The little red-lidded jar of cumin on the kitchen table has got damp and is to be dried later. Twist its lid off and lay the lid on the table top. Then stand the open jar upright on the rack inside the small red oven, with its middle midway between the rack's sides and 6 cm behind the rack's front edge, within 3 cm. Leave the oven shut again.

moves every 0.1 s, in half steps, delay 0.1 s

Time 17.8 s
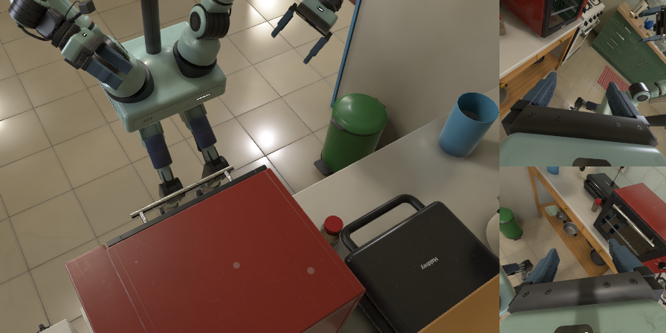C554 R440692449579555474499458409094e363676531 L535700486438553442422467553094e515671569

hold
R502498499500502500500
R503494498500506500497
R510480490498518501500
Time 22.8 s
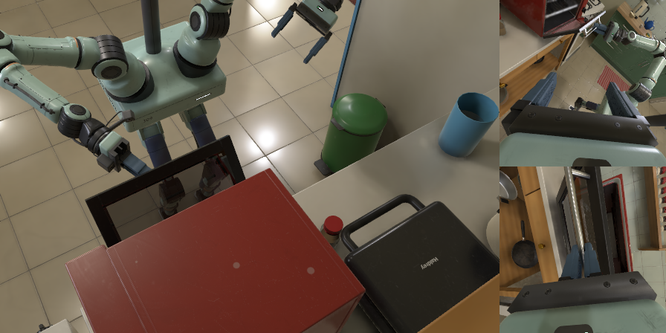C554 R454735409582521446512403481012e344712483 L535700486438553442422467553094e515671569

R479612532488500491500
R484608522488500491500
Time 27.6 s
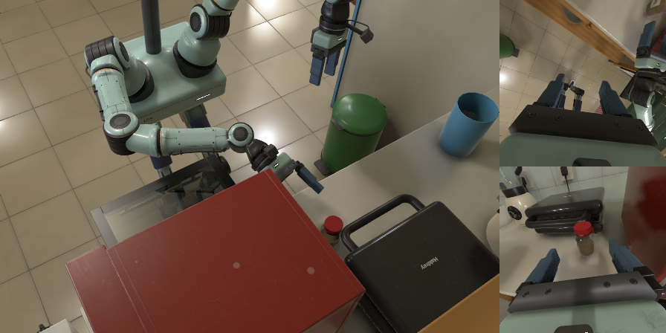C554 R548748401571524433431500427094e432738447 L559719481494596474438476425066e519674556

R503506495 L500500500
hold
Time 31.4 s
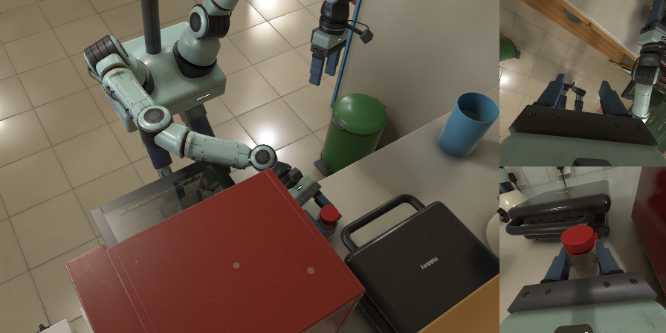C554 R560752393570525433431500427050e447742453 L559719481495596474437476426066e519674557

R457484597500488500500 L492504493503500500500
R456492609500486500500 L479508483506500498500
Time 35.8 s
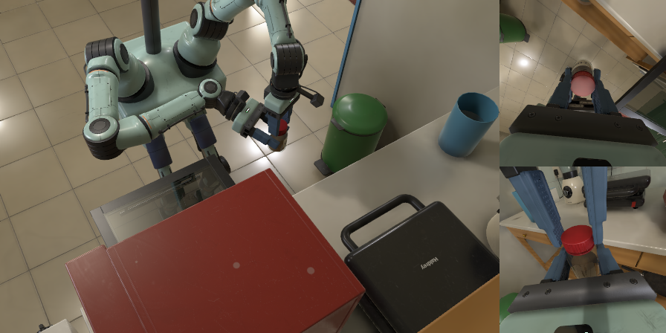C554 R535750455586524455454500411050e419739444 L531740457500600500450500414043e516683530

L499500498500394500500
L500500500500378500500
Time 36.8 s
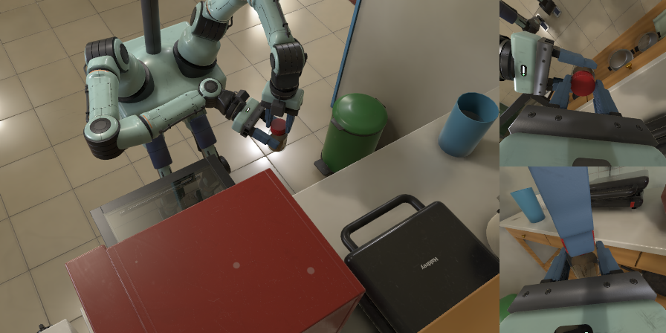C554 R535750455586524454453500412050e420739444 L531740456500600500599500487043e509681528

L500500500500366500500
L500498500500366500500
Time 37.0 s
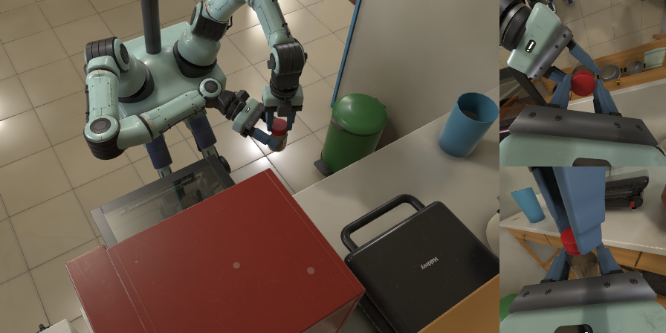C554 R535750455586524454453500412050e420739444 L531740456500600500598500519043e509681528

L500498500500366500500
L500498500500366500500
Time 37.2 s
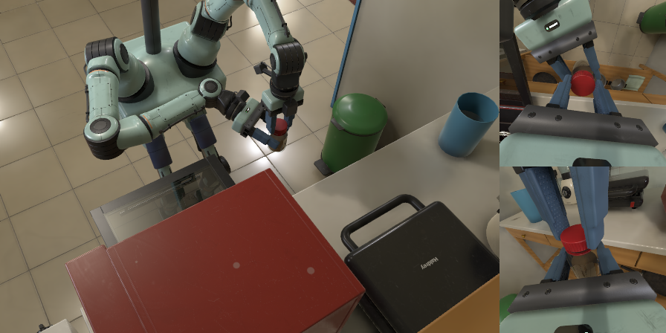C554 R535750455586524454453500412050e420739444 L531740456500600500576500565043e507680527

L498498501500366500500
L498498501500366500500
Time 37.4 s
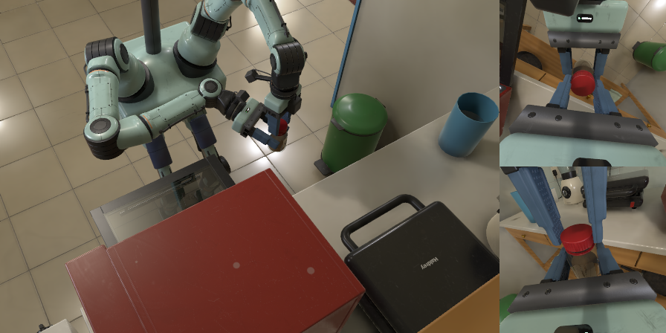C554 R535750455586524454453500412050e420739444 L531740456500600500552500585043e506680527

L499498498500366500500e475496491
L499500498500366500500
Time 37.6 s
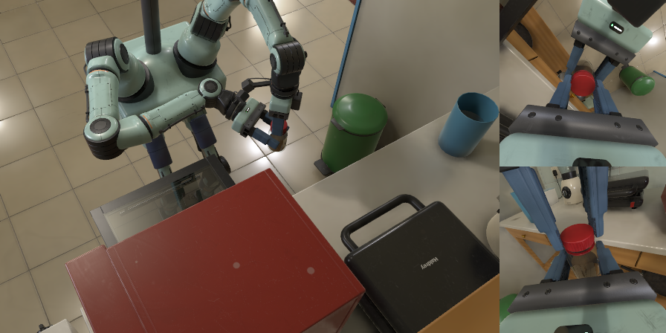C554 R535750455586524454453500412050e420739444 L531740457500600500513500599043e505680527

L499500498500366500500
L500498500500366500500
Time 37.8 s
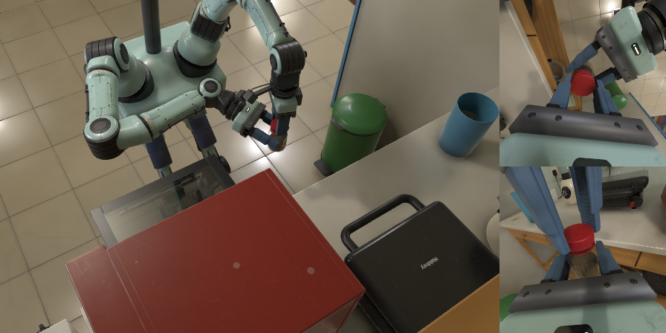C554 R535750455585524454453500412050e420739444 L531740456500600500471500596043e502680525

L500496500500368500500
L500494500500370500500
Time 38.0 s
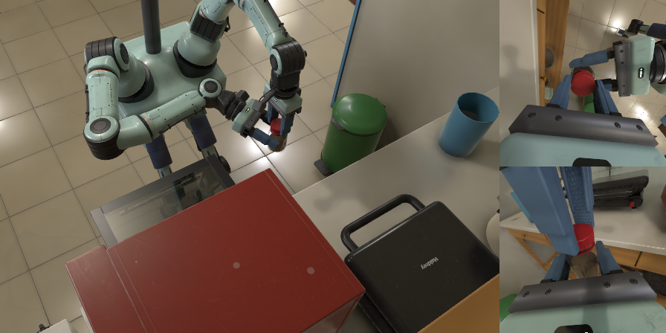C554 R535750455586524454453500412050e420739444 L531740456500600500435500576043e501679525

L499494498500390500500
L500494500500416500500
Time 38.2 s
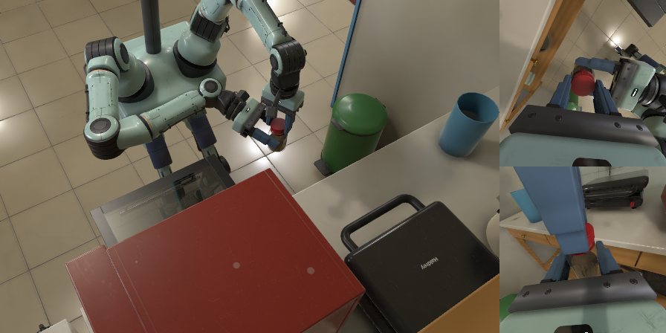C554 R535750455585524454453500412050e420739444 L531739456500600500410500544043e499679524

L500496500500450500500
hold
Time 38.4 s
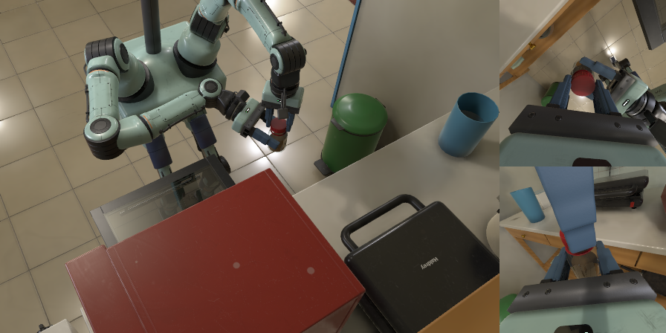C554 R535750455585524454453500412050e420739444 L531739456500600500402500521043e497680523

hold
hold
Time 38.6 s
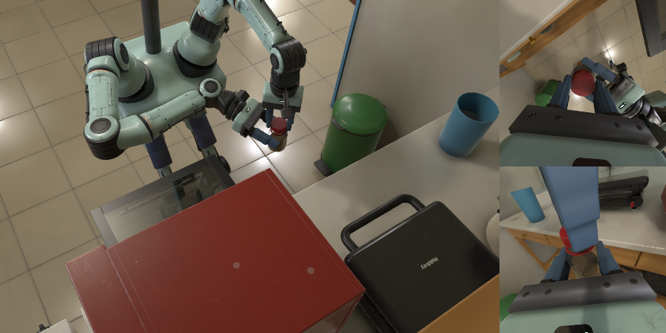C554 R535750455585524454453500412050e420739444 L531739456500600500401500516043e497680523

L500488500500500500509
L498474501
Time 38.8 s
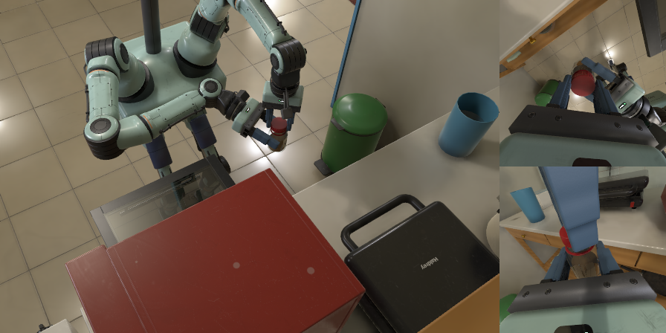C554 R535750455585524454453500412050e420739444 L531738456500600500401500516043e497680523

L500466500
L500466500500500500509
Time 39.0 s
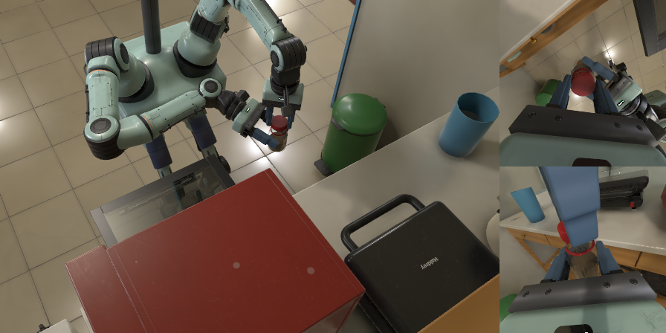C554 R535750455585524454453500412050e420739444 L531735456500600500401500516043e497680523

L500478500
hold
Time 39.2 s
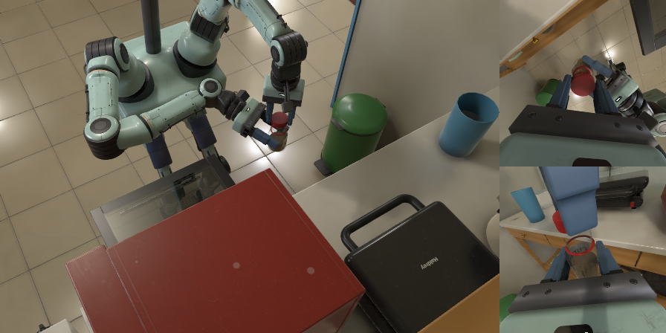C554 R535750455585524454453500412050e420739444 L531732456500600500401500516043e497680523

hold
hold
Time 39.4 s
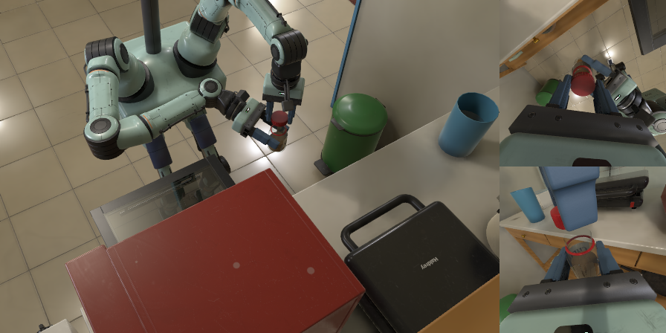C554 R535750455585524454453500412050e420739444 L531732456500600500401500516043e497680523

L505502496497500500500
L511506489494500499500
L527516469486498501500
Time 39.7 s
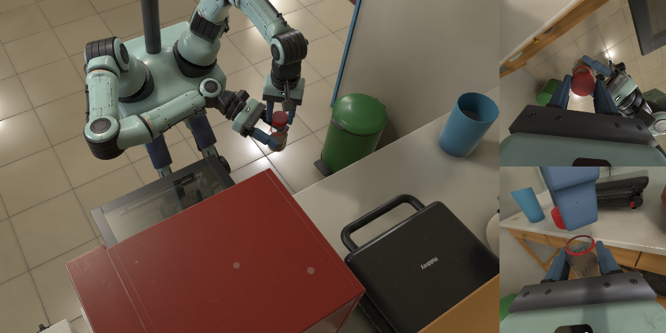C554 R535750455585524454453500412050e420739444 L531732456500600499401500516043e497680523

L544528445477496503500
R498498497 L562540423465494504500
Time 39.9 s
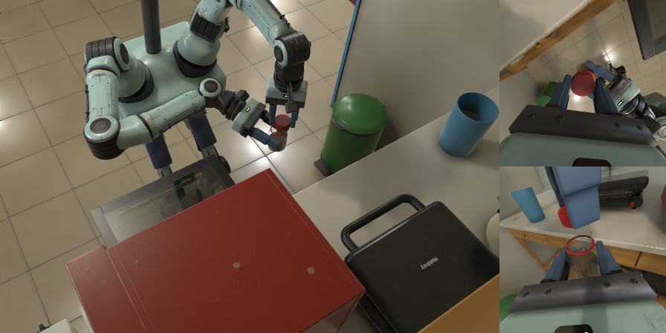C554 R535750455585524454453500412050e420739444 L534734453500600495401500515043e498680522

R494496492 L577548407458492505500
R483492478500504500500 L585552398452492504500
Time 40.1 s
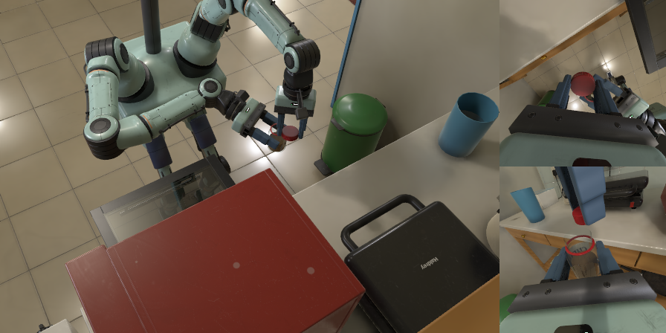C554 R535750454585524454453500412050e420739444 L540738446498599484401500513043e501683520

R470486462500506500500 L588552395451492503500
R450480440500510500500 L583552399452492504500
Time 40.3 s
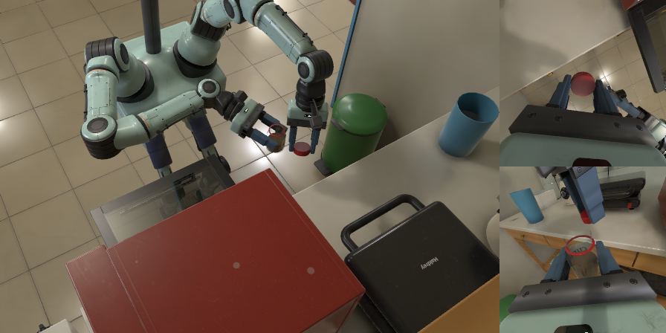C554 R533749452585524453452500413050e418739443 L547742436497595470401500510043e506688517

R438472424500514500500e428486496 L577554407457492503500
R426468413500516500500e419480500 L560560425464494503500
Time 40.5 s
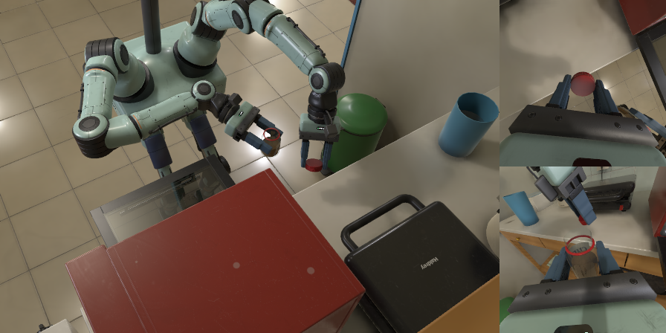C554 R527746445583524449448500415050e410736443 L556749425497589454400500507043e514697513

R423466408500516500500e414478504 L542566444476496501500
R420464405500518500500 L521564466486498501500
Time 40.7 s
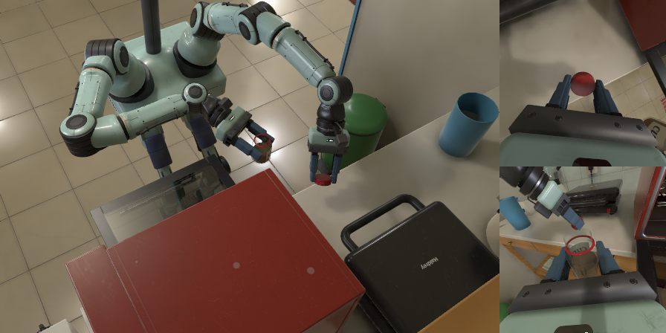C554 R520743437580524445443500417050e402734443 L561754420497584447400500506043e518702511

R421464402500518500500 L508560481
R424464400499520498500 L501548492
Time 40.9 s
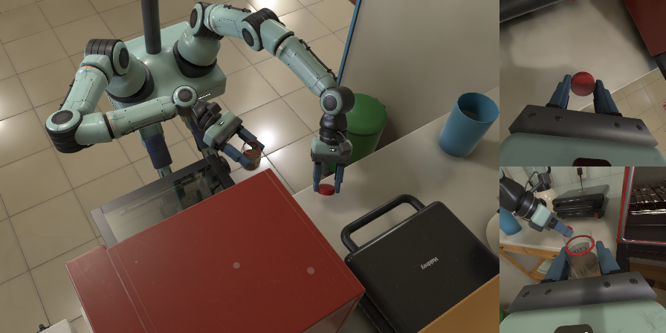C554 R514741430578525442440500420050e399733443 L562759418497583445400500506043e518704510

R424464400499522498500 L500534497
R425466398500522500500 L499524498
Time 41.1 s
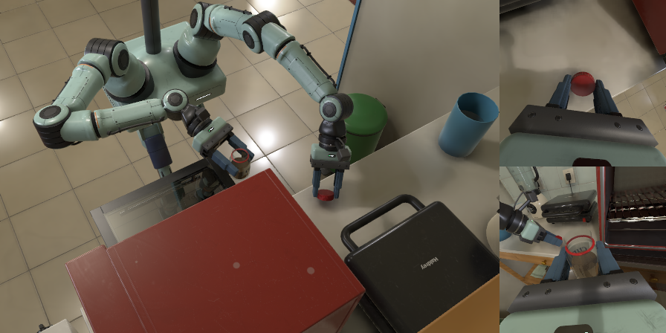C554 R506737419573524436434500425050e389730445 L562764417497583444400500505043e519706509

R427468397500524500500 L499516498
R427466397500524500500e461484515 L500510500500500500509
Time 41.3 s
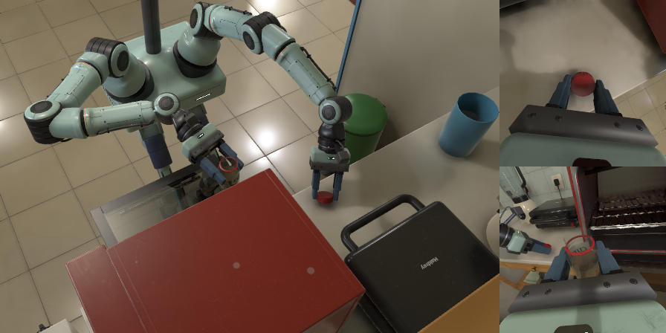C554 R500735412569524432430500429050e386728446 L562765417497583444400500505044e519706509

R427466397500524500500
R428466399500522500500 L500508503
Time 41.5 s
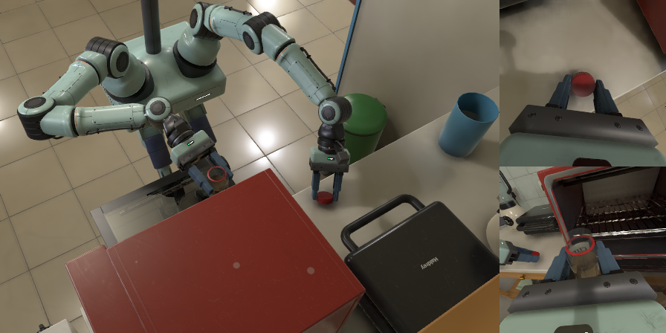C554 R494732402564524427425500434050e383727448 L562765417497582444400500505044e519706509

R432468406498522501500
R444474422498518501500
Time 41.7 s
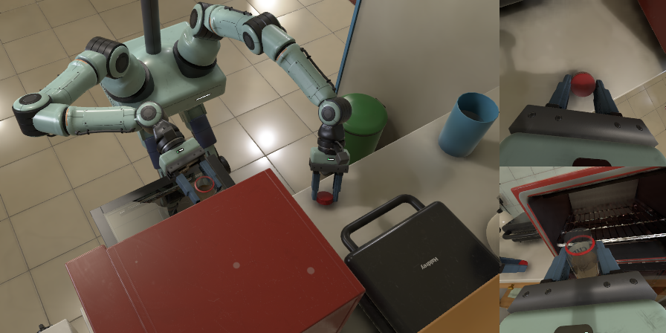C554 R486728391558525422420500441050e379724450 L562765417497582443400500505044e519707509

R455480439500516500500 L500504503503500500518
R472486461
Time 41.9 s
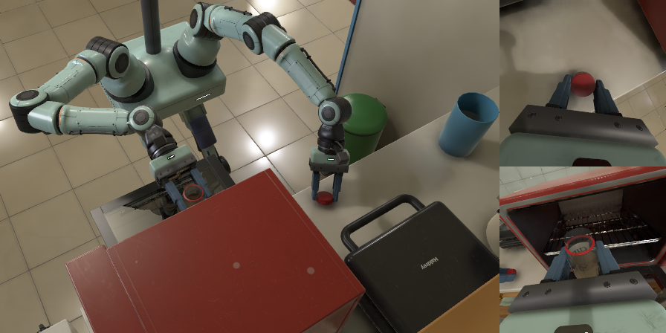C554 R482726386554525420417500444050e378723450 L562766417497583444400500505058e519707509

R484492480499506498500 L500500500
R494496492
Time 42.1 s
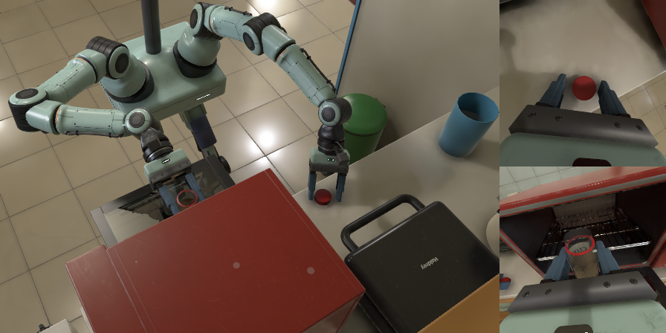C554 R480725383552525418416500446050e378722451 L562766417497583444400500505062e519707509

hold
hold
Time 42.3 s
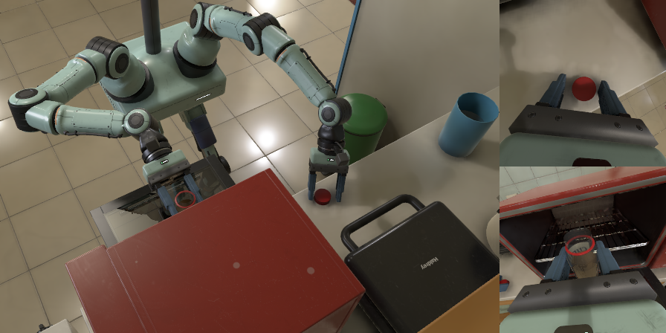C554 R479725382551524418415500447050e378723451 L562766417497583444400500505062e519707509

hold
R503500498 L500496503
R505500493 L501490507
R512500480 L501474517
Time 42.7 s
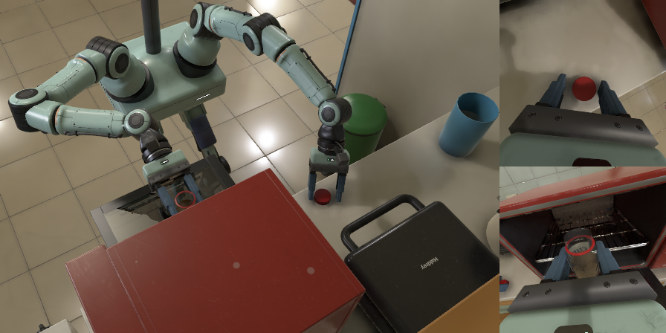C554 R479725382551524418415500447050e378723451 L562766417497583444400500505062e519707509

R521500466 L501458530497498500508
R531500452 L500440546492496499500
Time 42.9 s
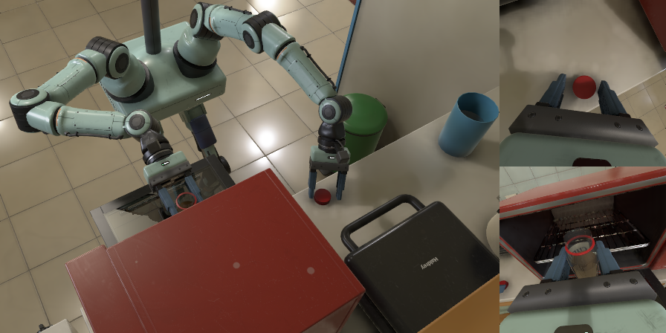C554 R480725381551524418415500447050e379723450 L562764418497583444400500505062e519705510

R538500442 L499430560484494500517
R542498437e561514480 L495424568476494501500
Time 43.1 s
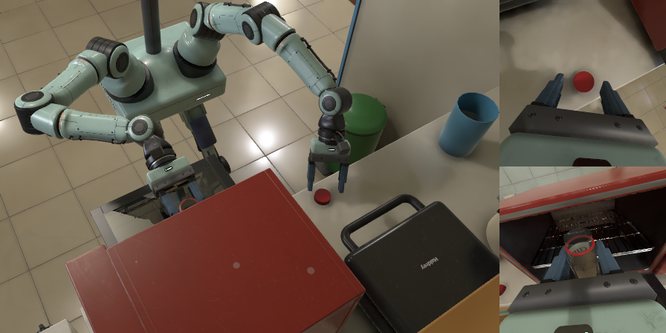C554 R483725376551524418415500447050e382723449 L562759422498582443400500504070e518699514

R542500434e565516482 L493426572470492501510
R539502436e564514485 L493434566470492501500
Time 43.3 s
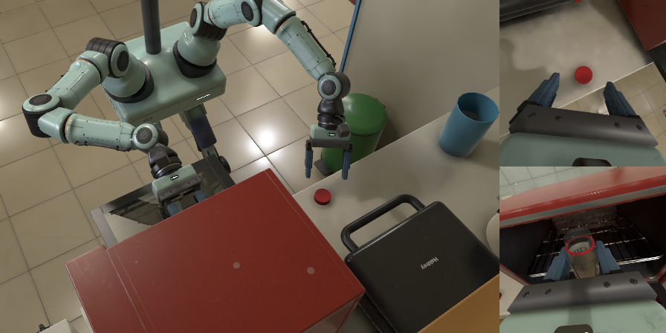C554 R486725371551524418415500447050e388724447 L562752428499578437400500502084e518690522

R537502440e563512489 L494446558474492500500
R531504452 L495464539483494501500
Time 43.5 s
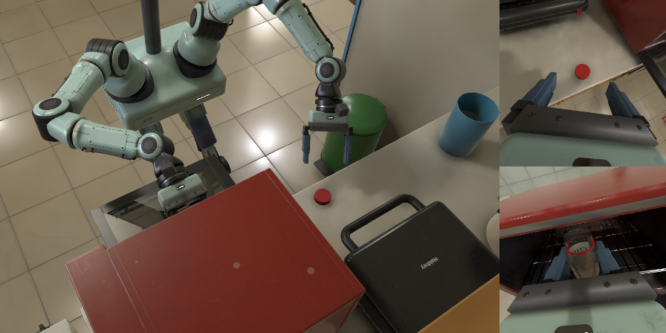C554 R490725364551524418415500447050e394725445 L561746434501571429400501499094e518682533

R523510464 L497480522490496500500
R514512479
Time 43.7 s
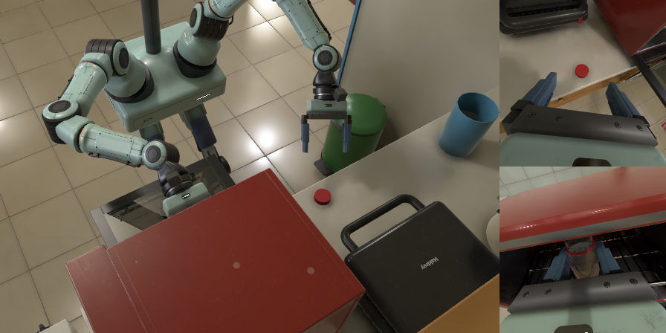C554 R493726360551524418415500447050e399726445 L561742438502566425400500497094e518679540

R506512488
R503508495
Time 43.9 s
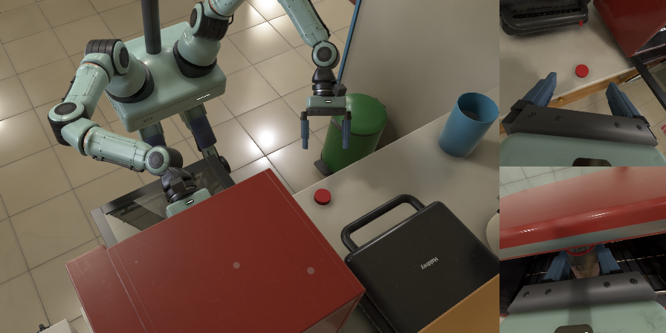C554 R495727357551524418415500447050e402727444 L561741440503565424400500496094e518678542

hold
hold
